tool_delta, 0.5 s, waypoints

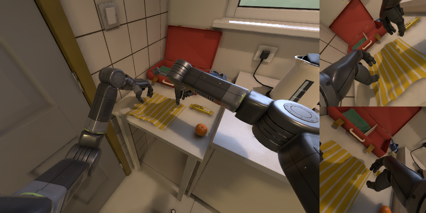R 93 418 495, -3 100 -1, 47 3 88, 35, tips 15 22 125, 23 72 125, 7 72 125, -10 40 66, -21 39 60. L -79 418 513, 11 99 12, -63 16 -76, 35, tips 15 -21 124, 24 -72 126, 6 -71 125, -9 -40 66, -22 -39 60. Base. Head 13 38. Camera 1335, -1 68 73, 100 2 0

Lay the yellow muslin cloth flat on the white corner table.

R496485495496501497501t500500501i500500500m500500500r500500500l500500500 L458469499488501496501t500500500i500500500m500500500r500500500l500500500 E500501
